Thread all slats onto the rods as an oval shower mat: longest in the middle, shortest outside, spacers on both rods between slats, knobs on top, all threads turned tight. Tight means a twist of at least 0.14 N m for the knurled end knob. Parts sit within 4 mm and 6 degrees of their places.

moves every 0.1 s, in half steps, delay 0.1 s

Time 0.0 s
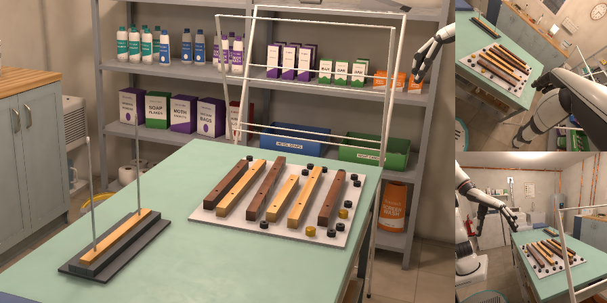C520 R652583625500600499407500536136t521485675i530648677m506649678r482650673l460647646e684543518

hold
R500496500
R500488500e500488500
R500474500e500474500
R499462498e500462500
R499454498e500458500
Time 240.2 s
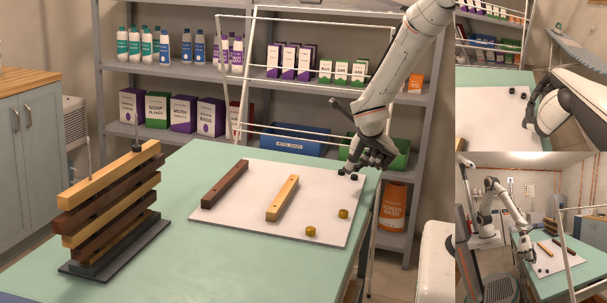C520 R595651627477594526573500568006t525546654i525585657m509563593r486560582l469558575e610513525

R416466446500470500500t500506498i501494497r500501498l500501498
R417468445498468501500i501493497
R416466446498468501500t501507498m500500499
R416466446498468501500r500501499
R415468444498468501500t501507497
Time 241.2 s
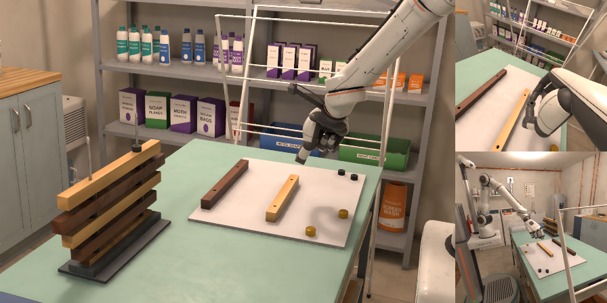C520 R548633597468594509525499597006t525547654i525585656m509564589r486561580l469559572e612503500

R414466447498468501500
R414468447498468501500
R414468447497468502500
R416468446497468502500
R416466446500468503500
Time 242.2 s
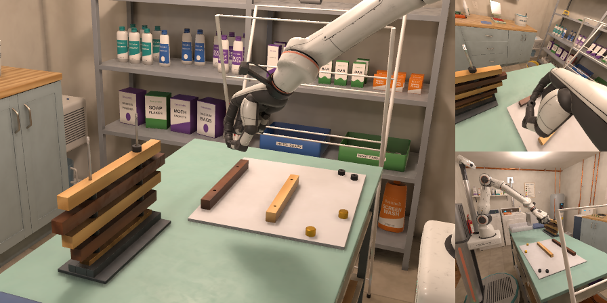C520 R501615568469594490468500595006t525547654i525585656m509564589r486561580l469559572e610503493

R412466444498468504500
R413466446497468502500
R413466446498468501500
R416468446500470503500
R413466443498468504500
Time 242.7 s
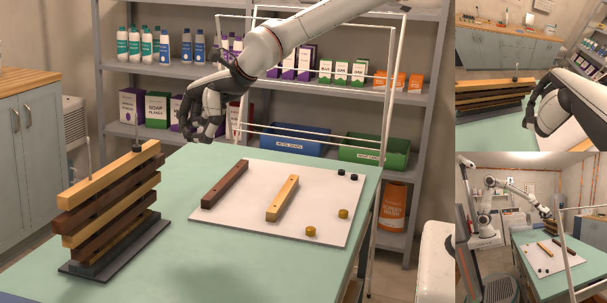C520 R478606553473594481442500581006t525547654i525585656m509564589r486561580l469559572e602505495

R415464444497468502500
R413464446500470503500
R415466444500470503500
R415466444498470504500
R416466446497470502500
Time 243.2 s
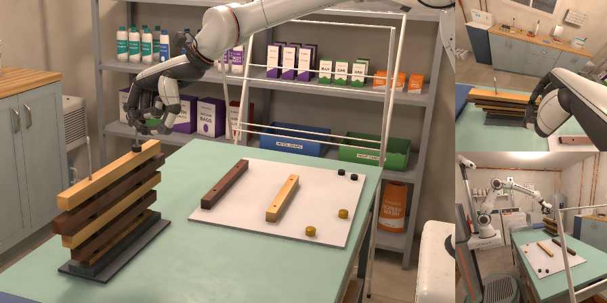C520 R454597537480594474421500561006t525547654i525585656m509564589r486561580l469559572e589510498

R417466448497470502500
R421468450498472504500
R437474460498478504500
R458482472498484504500
R480490487
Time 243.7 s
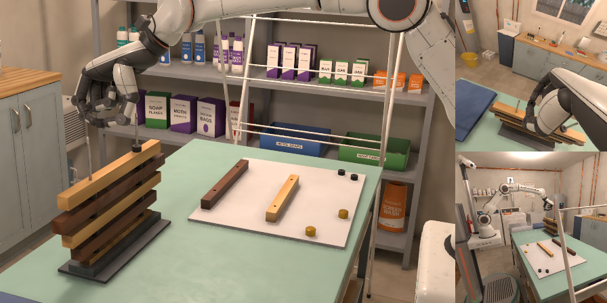C520 R434590525488594469408501539006t525547654i525585656m509564589r486561580l469559572e573521501

R495496496
Rt500505499
Rt500502500i501496498
Rm500500501r499499500l501500501
Ri501497498m500500502r500499501
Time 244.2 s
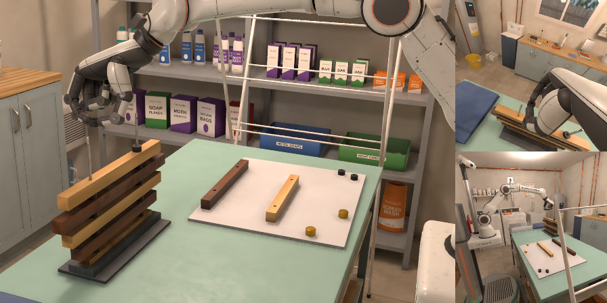C520 R432589523487594468407500538006t525546655i525585656m509564589r486561580l469559572e570523501

R504498502r500499502l501499502
R505496504m500500502
hold
hold
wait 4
R495504484
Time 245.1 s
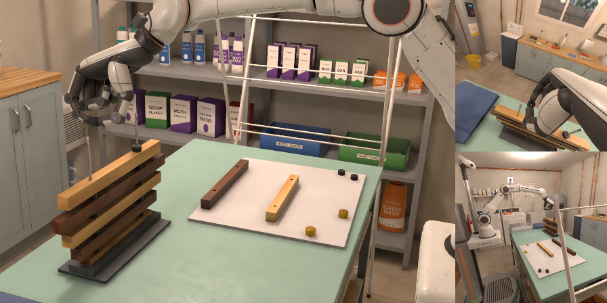C520 R432589524487594468407500538007t525546655i526585656m509564592r486560582l469558574e571522501

R491508469
R490514467t501504498i500497499
R494516479
R500518490
R502516496t500503499
